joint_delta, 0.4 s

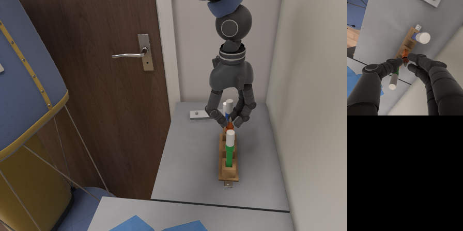R joints 114 9 -114 93 -69 22 139, 768 89 148, 1 0 -100, 82 57 0, 10, tips 0 -17 176, 15 15 178, -15 17 179. Torso joints 612. Camera 821 -468 590, -29 74 -60, 95 30 -9

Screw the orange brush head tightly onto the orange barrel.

R529487457507545522084501t500499500i500501500m500499500
